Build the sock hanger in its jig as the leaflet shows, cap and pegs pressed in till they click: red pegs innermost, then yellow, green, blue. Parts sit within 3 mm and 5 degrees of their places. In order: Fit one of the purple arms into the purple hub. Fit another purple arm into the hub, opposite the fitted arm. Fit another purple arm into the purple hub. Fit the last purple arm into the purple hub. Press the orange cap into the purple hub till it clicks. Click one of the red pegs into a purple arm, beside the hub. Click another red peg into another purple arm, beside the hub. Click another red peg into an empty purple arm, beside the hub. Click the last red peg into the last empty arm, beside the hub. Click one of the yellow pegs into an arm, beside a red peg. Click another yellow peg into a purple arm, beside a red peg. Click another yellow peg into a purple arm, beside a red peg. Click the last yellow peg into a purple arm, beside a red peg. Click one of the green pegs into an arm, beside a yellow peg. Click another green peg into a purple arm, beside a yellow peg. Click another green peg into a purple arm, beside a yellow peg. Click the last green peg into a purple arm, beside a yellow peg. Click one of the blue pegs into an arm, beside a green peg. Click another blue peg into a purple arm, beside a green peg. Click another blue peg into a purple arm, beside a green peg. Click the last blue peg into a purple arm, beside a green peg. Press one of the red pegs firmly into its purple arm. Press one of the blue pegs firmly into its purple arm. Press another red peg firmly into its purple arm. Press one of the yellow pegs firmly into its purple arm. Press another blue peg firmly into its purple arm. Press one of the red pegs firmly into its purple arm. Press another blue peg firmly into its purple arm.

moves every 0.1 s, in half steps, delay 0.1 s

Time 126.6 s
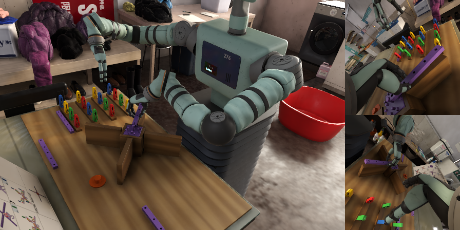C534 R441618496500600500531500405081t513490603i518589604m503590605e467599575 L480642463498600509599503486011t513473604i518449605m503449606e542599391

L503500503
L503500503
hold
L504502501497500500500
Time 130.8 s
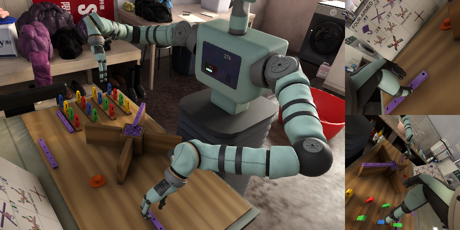C534 R441618496500600500531500405081t513490603i518589604m503590605e467599576 L503661369500600501580500560031t512482605i518439605m503439606e592595365

L503506500
L502502501
L502500501
hold
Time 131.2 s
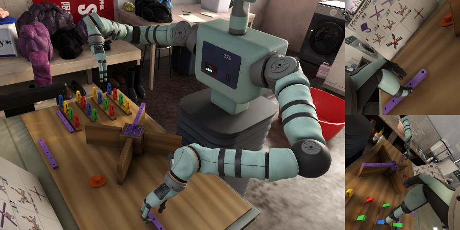C534 R441618496500600500531500405081t513490603i518589604m503590605e467599576 L503663368500600500580500560031t512482605i518439605m503439606e592597365

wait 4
L502498501
hold
hold
L500496500
hold
L502500501
L502508501
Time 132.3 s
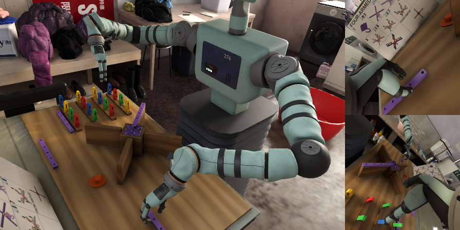C534 R441618496500600500531500405081t513490603i518589604m503590605e467599576 L503663368500600500580500560031t512482605i518439605m503439606e592597365

L500514500t500494500i500505500m500506500
L501516498
L503516500t500494500i500505500m500506500
L502512501t500495500i500505500m500506500
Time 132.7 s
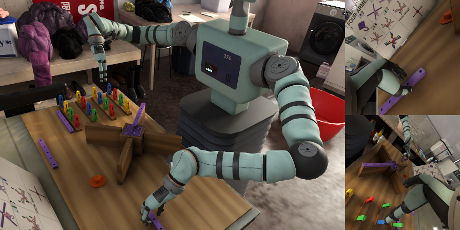C534 R441618496500600500531500405081t513490603i518589604m503590605e467599576 L503666368500600500580500560023t512478605i518443605m503443606e591599366

L502506501t500496500i500505500m500506500
L502502501t500495500i500505500m500506500
Lt500500499i500505500m500501499
L503500500t500497499i500501500m500502499
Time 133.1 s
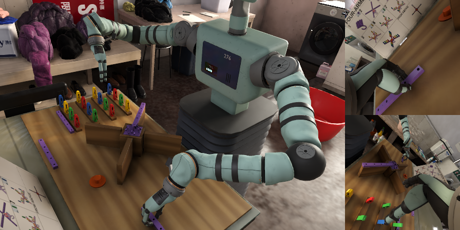C534 R441618496500600500531500405081t513490603i518589604m503590605e467599576 L503668368500600500580500560013t512474605i518448606m503449606e591600366

Lt501492498i499503498m500504498
Lt501488497i499505498
Lt501487496i499506497m500505498
L503494500i500506498
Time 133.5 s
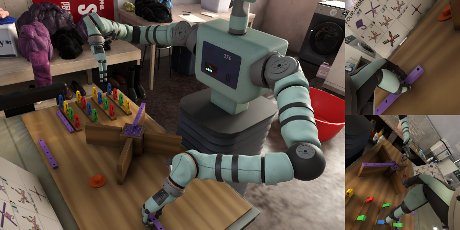C534 R441618496500600500531500405081t513490603i518589604m503590605e467599576 L503669368500600500580500560012t512474605i518449605m503449606e591600366

L503486500t501489497
L499470507
L494448516498504499500
L487434534498512499500e485464493
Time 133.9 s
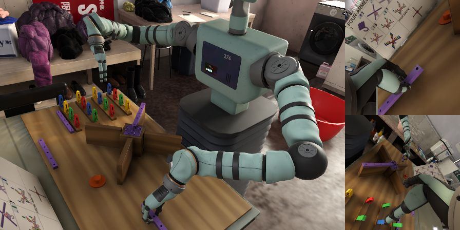C534 R441618496500600500531500405081t513490603i518589604m503590605e467599576 L502664369500600500580500560012t513473604i518449605m503449606e591599366

L479432555498520499500e476466495
L471436573498526499500e463474500
L466444582496530499500
L464452585496532499500
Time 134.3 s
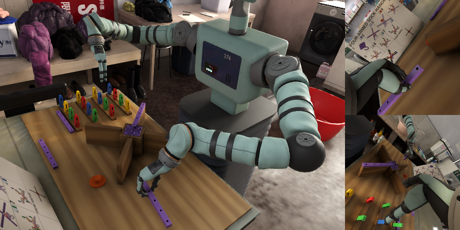C534 R441618496500600500531500405081t513490603i518589604m503590605e467599576 L497650382501600498589500546012t513473604i518449605m503449606e586592365

L464458588498532499500
L465462589498532499500
L464468591497532500500
L463472592497532500500
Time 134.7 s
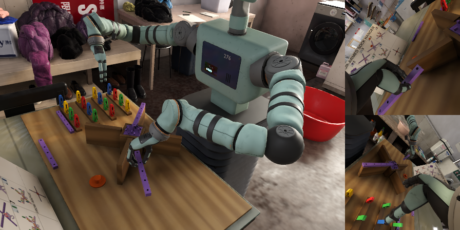C534 R441618496500600500531500405081t513490603i518589604m503590605e467599576 L488642402501600495597500522012t513473604i518449605m503449606e574590367

L463476592497532500500
L465482589497532500500
L468490583497530500500
L475498566499524502500
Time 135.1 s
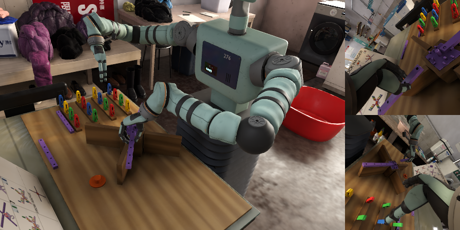C534 R441618496500600500531500405081t513490603i518589604m503590605e467599576 L479638422500600492600500498012t513473604i518449605m503449606e560589374

L486504541499516502500
L494506519
L500506506502502501500
L503502500
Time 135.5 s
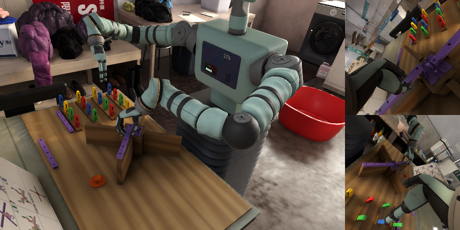C534 R441618496500600500531500405081t513490603i518589604m503590605e467599576 L476639430499600491599500488012t513473604i518449605m503449606e553591379

L503500500
hold
hold
hold
L504498501497502500500
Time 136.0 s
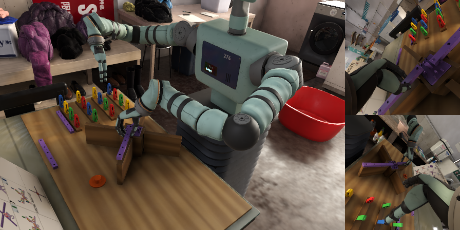C534 R441618496500600500531500405081t513490603i518589604m503590605e467599576 L476640430498600492599500487012t513473604i518449605m503449606e553591379

L506502505494504500500
L506504508492504501500e489494506
L506504505492502501500
L503504503
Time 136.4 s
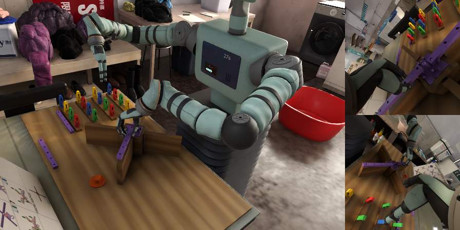C534 R441618496500600500531500405081t513490603i518589604m503590605e467599576 L476641431498599488599500485012t513473604i518449605m503449606e552591379

L503502500
L503500497
hold
L503498497
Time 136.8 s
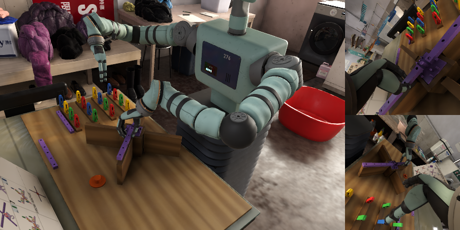C534 R441618496500600500531500405081t513490603i518589604m503590605e467599576 L476642431498599486599500485012t513473604i518449605m503449606e551591380

L503500497501500498500
L504504498506500500500
L503508500508500499500
L503508500508500499500t500489496m501505498
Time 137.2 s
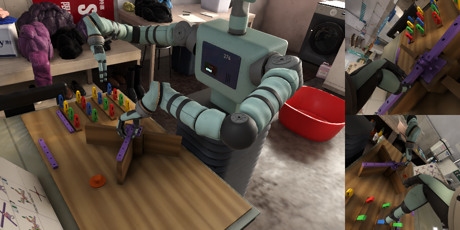C534 R441618496500600500531500405081t513490603i518589604m503590605e467599576 L476643431499599488599500485012t513473604i518449605m503449606e552592379

L504506498508500499500
L503504500506500500500
L503502500503500500500
L503500500
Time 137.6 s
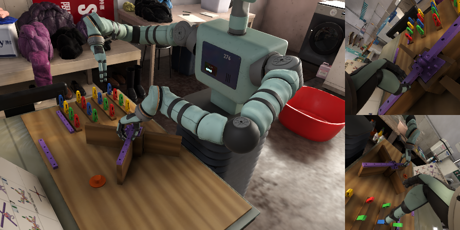C534 R441618496500600500531500405081t513490603i518589604m503590605e467599576 L476645431499600494599500485011t512473604i518449605m504449606e553594379

hold
hold
R492486485500508500500t500505501i500495501m500495500 Lt500494499i500503499m500503499
R478478468500520500500t500510501i500490501m500489500 L503496500t500499500i500501500m500501500
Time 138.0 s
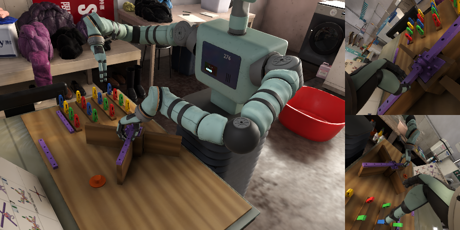C534 R441618496500600500530500405081t513490603i518589604m503589605e467599576 L476646431499600494599500485012t512473604i518449605m504449606e554594379

R462494446500534500500t500511501i500488501m500488500 Lt500501500i500499500m500499500
R448514429500544500500t500512500i500489500m500488500 L503492500t500501500i500498500m500498500
R443528422499546502500t500511500i500489500m500488500e475532434 L503478500t500502500i500498500m500498500
R445536420497548503500t500511500i500489500m500488500e479538429 L504464498t500502500i500497500m500497500
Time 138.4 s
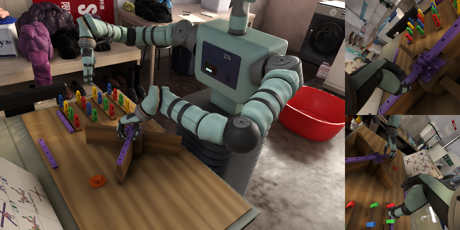C534 R430619483501600501503501400058t513504605i518574606m503575605e461599567 L476645431500600494599500485015t512475604i518447605m504447606e554594379

R445542423500548503500t500512500i500489500m500488500e483536427 L512450489502502501500t500507500i500493500m500491500
R448546426500546503500t500511499i500495499m500497499 L525440477502504501500i500493500m500492499
R448550426499546504500t500499500i500498500m500499500 L545436460500508500500
R449552427499544504500t500501500i500498500m500498500 L561440444501510498500
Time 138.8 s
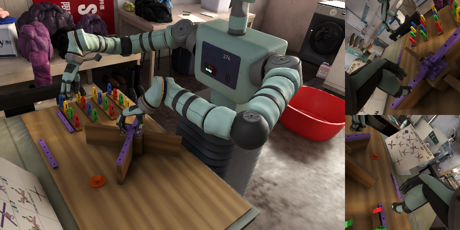C534 R417629466502600501468501405034t513517604i518563605m503564605e457606551 L480633427499600495598501483029t512481605i518440605m504440605e556587375

R452556430499544504500t501511498i500491499m500495499 L569448435501512498500
R452560430499544504500t503530491i499481495m500490497 L573454431501512498500
R454564434500540503500t500502500i500499500m500499500 L573460431503512497500
R457570439500538503500t499490502i500508501 L574466429503512497500
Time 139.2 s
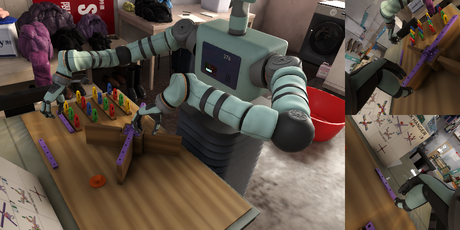C534 R405643450501600500439501421008t514533601i517550603m503557603e456611533 L495623413498600495597500474031t512482604i518439605m504438605e575578366

R461574448499534504500m500504502 L576470428501512498500
R470570458499526504500 L576474428501512498500
R484554476499516504500 L576476428503512497500
R495536490500508503500 L577478429503514497500
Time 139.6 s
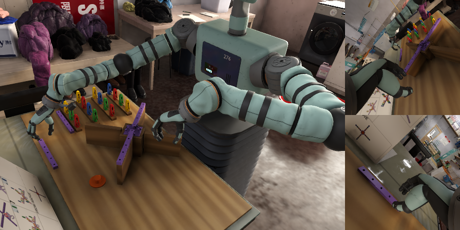C534 R397658439501600500423501436030t513518604i517561605m503561605e459612514 L511617397498600497594500465031t512482604i518439605m504438605e599572362

R500518497499504502500 L577480429501514498500
R502508501 L576484428501512498500
L576490428503512497500
R500500503 L575496425503512497500
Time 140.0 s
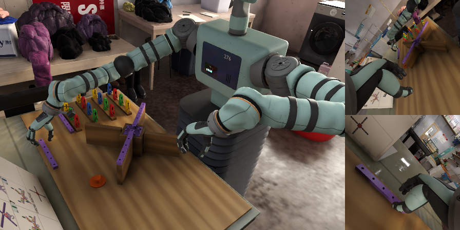C534 R397663438500600500421500438031t513518604i517561605m503561605e461613511 L528613381499600498590500456031t512482604i518439605m504438605e619566366

L571504430501512498500
R502498501 L564510439501512498500
L547516458501508498500
L525518480
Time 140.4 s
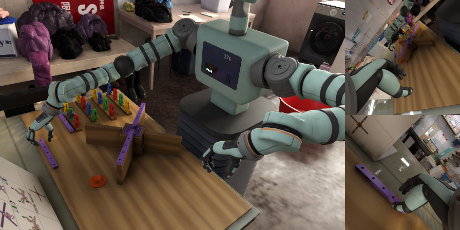C534 R396663438500600500421500438031t513518604i517561605m503561605e461613510 L543615366499600500586501448031t512482604i518439605m504438605e630562372

L511512494
L504504498
L502500501
L500500503
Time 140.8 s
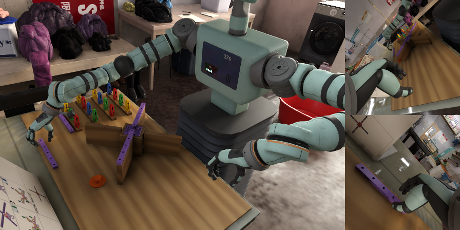C534 R396663438500600500421500438031t513518604i517561605m503561605e461613510 L545618364499600500585501448031t512482604i518439605m504438605e632562372

hold
hold
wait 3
R500496506 L502496504
hold
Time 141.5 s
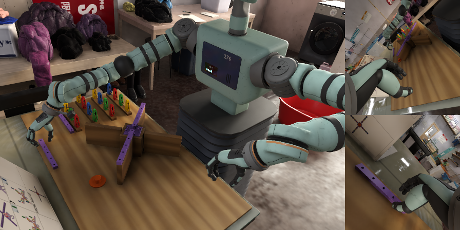C534 R396663438500600500421500438031t513518604i517561605m503561605e461613510 L545618364500600500585500448031t512482604i518439605m504438605e632562372

hold
L500496503500502500500
hold
R502498501 L500498503
